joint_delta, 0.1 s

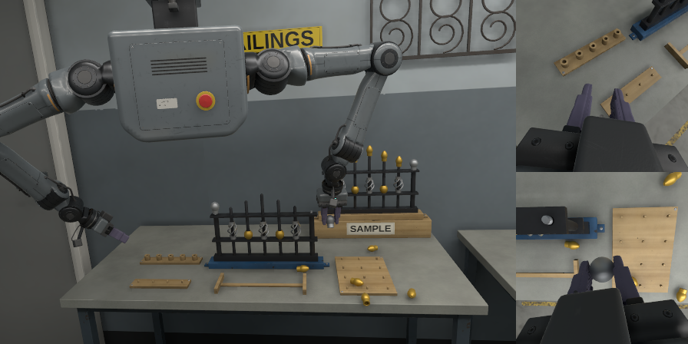R joints -28 100 -59 127 16 -30 92, 155 -445 970, 29 -2 -96, -8 -100 -1, 33. L joints -17 74 -44 108 -7 8 31, 277 290 938, 37 -61 -70, -86 -51 0, 29. Torso joints 637. Base. Camera -1088 -66 1468, 97 -11 -24, -12 -99 -6

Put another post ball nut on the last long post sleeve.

R472493441537732539280467 L500500500500500499500500 B500500500
